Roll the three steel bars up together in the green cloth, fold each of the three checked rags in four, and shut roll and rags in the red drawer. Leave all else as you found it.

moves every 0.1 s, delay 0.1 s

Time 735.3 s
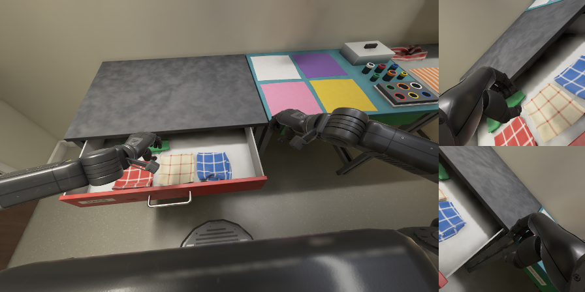C556 R546611338492598516454482587030t515524624i521569625m504569625r488569622l473571610e626567269 L440624327503598521486521403029t515476624i521432625m504431625r488431622l472429609e364567260 E495556

B475487499
B489495499
hold
hold
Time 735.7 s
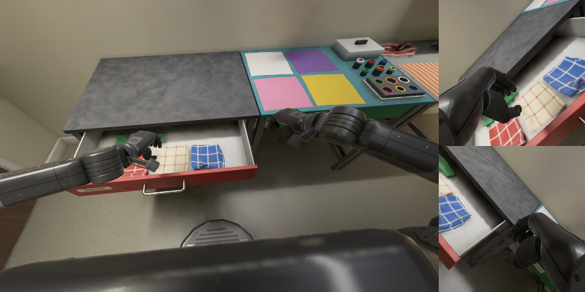C556 R546612339492598515454482587030t515524624i521569625m504569625r488569622l473571610e626568268 L439624328502598521486521403029t515476624i521432625m504431625r488431622l472429609e365567258 E495556

hold
hold
hold
hold
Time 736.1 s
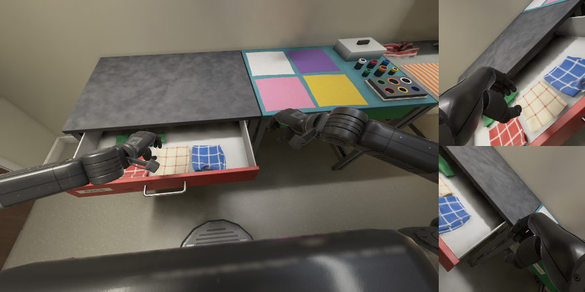C557 R547612338492599515454483587030t515524624i521569625m504569625r488569622l473571610e628567266 L440624327503598521486521403029t515476624i521432625m504431625r488431622l472429609e366567257 E495556

hold
hold
L500501494502499500500
L501502487505497500500
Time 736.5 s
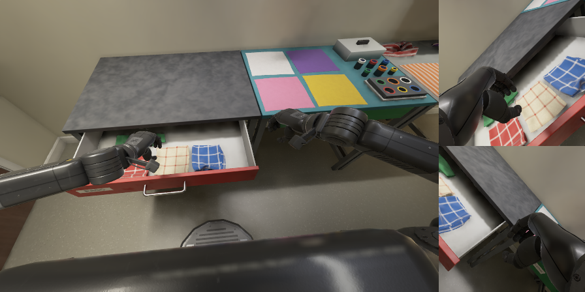C557 R547612338492599515454483587030t515524624i521569625m504569625r488569622l473571610e628567266 L440624327503598521486521403029t515476624i521432625m504431625r488431622l472429609e366567257 E495556

L502505477508495499500
L503507473510493499500
L504509470511493499500
L504510471511493499500
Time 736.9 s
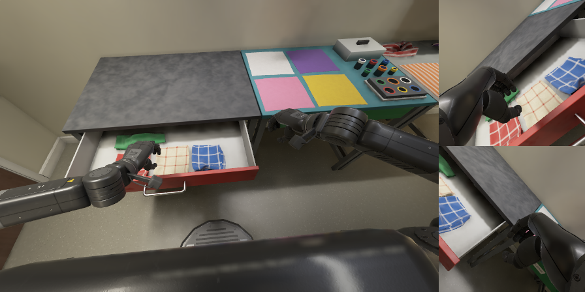C556 R547612338492599515454483587030t515524624i521569625m504569625r488569622l473571610e628567266 L440626319501595531493531405029t515476624i521432625m504431625r488431622l472429609e366570253 E495556

L503512472512493499500
L503513472512494499500
L503515473513494500500e508524490
L503516473513495500500
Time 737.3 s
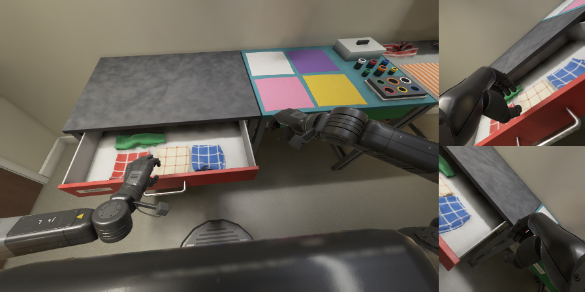C556 R547612338492599515454483587030t515524624i521569625m504569625r488569622l473571610e628567266 L442631309499589545501545411029t515476624i521432625m504431625r488431622l472429609e367578247 E495556

L503519475514495501500
L503520476513496501500
L503522479513496501500
L502523481512497500500
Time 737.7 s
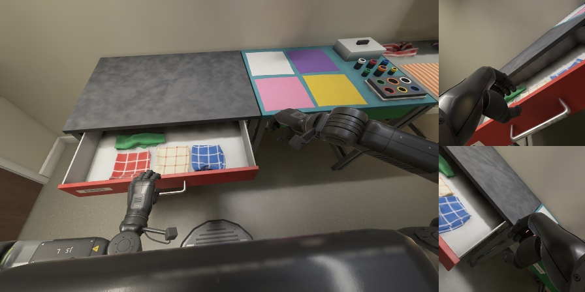C556 R546612338492598515454483587030t515524624i521569625m504569625r488569622l473571610e628567267 L443637300495580560506560420029t515476624i521432625m504431625r488431622l472429609e371588243 E495556

L502526484512498501500
L502528485511499501500
L501529489510499501500e517521498
L500528493509499501500e516519500
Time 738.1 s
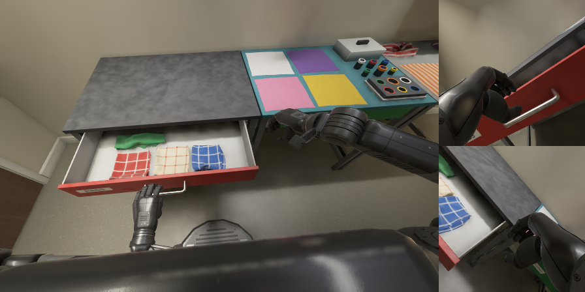C556 R546612338492598515454483587030t515524624i521569625m504569625r488569622l473571610e628567267 L444647294493569572507572431029t515476624i521432625m504431625r488431622l472429609e377597240 E495556

L499527503e514515504
L499526512
L498521518
L498517518500500500500
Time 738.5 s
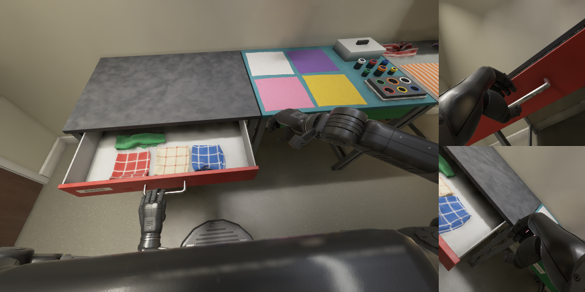C556 R546612338492598515454483587030t515524624i521569625m504569625r488569622l473571610e628567267 L443657296492564576507577436029t515476624i521432625m504431625r488431622l472429609e382603241 E495556

L498513515
L498509512
L499504507
L499501503
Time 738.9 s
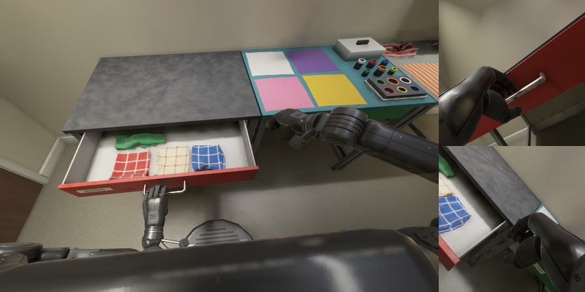C556 R546612338492598515454483587030t515524624i521569625m504569625r488569622l473571610e628567267 L443661301492564576507577436029t515476624i521432625m504431625r488431622l472429609e384605243 E495556

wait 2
Lt500495500i500504500m500505500r500505500l500505500
hold
Lt500495500i500504500m500505500r500505500l501505500
Lt500496500i500504500m500505500r500505500l501506500
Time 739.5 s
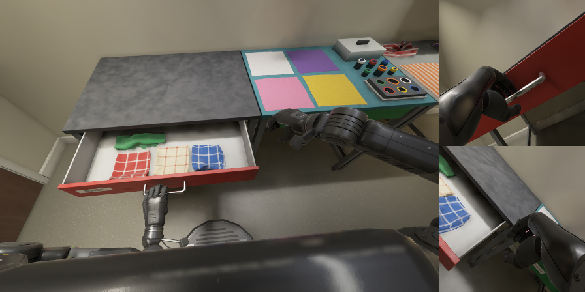C556 R546612338492598515454483587030t515524624i521569625m504569625r488569622l473571610e628567267 L443661301492564576507577436021t515472624i521435625m504435625r488435622l472433609e384605243 E495556

Lt500496500i500504500m500505500r500505500l500506500
Lt500496500i500504500m500505500r500505500l500505500
Lt500496500i500504500m500505500r500505500l500505500
Lt500496500i500504500m500505500r500505500l500506500
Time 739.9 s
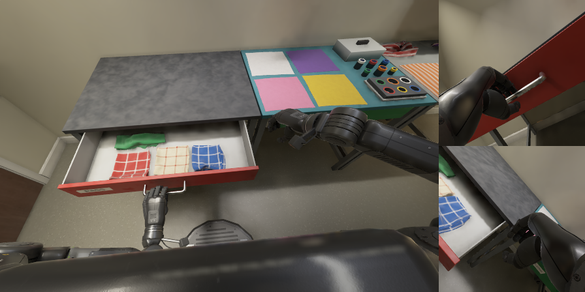C556 R546612338492598515454483587030t515524624i521569625m504569625r488569622l473571610e628567267 L443661301492564576507577436012t515467624i521439625m504441625r488441622l472439609e384605243 E495556

Lt500496500i500504500m500505500r500505500
Lt500496500i500505500m500505500r500501500l500505500
Lt500496500i500505500m500505500l501500500
Lt499499500i500505500
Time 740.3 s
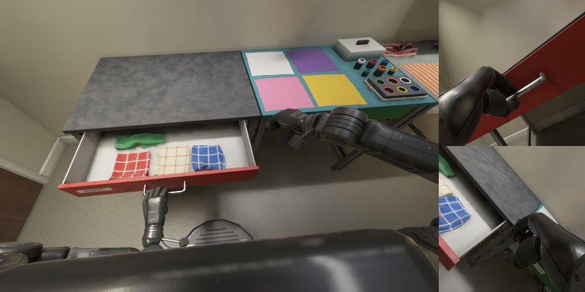C556 R546612338492598515454483587030t515524624i521569625m504569625r488569622l473571610e628567266 L443661301492564576507577436002t515463625i521444625m504447626r487444622l472444610e384605243 E495556

Lt500494498i500503499m500502499r500502499l501503499
Lt502480492i499510496m501505497r500504498l500503499
Lt504468484i498517492m501509495r501505498
Lt505465481i498518490m501510494r501505498l500503499
Li499518491
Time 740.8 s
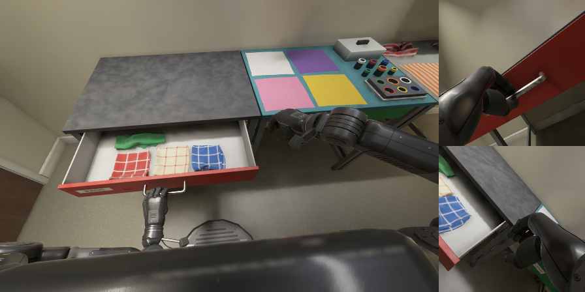C556 R546612338492599515454483587030t515524624i521569625m504569625r488569622l473571610e628567266 L443662301492564576506577436000t515460623i520447625m504450625r487445621l472444610e384604243 E495556

Ll501504499
Lt504468483m501508496
Ll501505499
hold
L500498500
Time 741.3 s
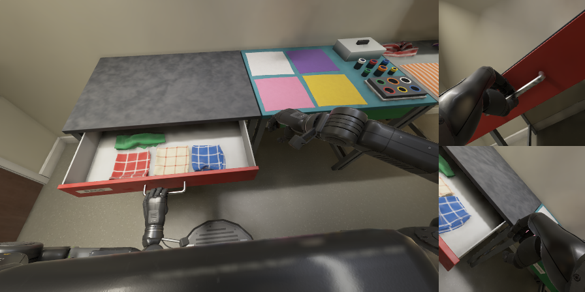C556 R546612338492599515454483587030t515524624i521569625m504569625r488569622l473571610e628567266 L443662301491564576506577436000t515459623i520448624m506451625r488445621l472444610e384605243 E495556

L500498501
L499498504
L499498508
L498498512
L498498516
L498498519
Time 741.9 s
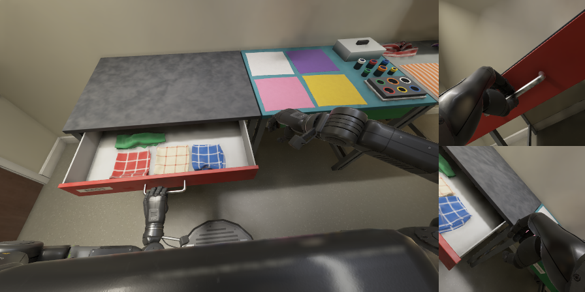C556 R546612338492598515454483587030t515524624i521569625m504569625r488569622l473571610e628567267 L443662303491564576506576436000t515459623i520449624m506451624r488446621l472444610e384604244 E495556

L498498521
L497498522
L497498522e501498512
L498498522
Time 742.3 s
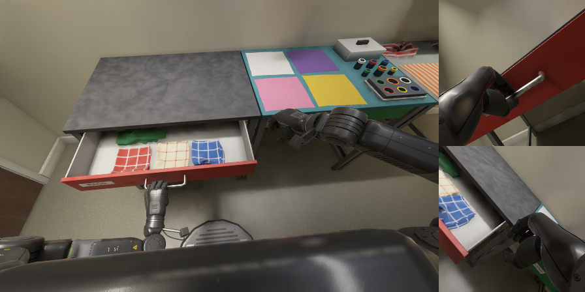C556 R546612338492598515454483587030t515524624i521569625m504569625r488569622l473571610e628567267 L442662309491564576506576436000t515459623i520449624m506452624r488446621l472444610e385604246 E495556

L498498523
L498498523m499506497l501506498
L498498522
L498498522
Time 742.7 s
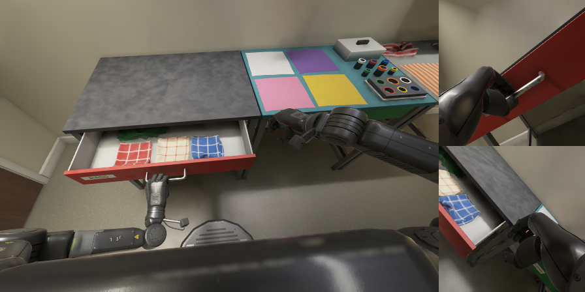C556 R546612338492598515454483587030t515524624i521569625m504569625r488569622l473571610e628567267 L441662317491564576506577436000t515459623i520449624m505452624r488447621l472444610e385603250 E495556

L497498522t505467482m500504497
L497498522
L497498521
L498498521
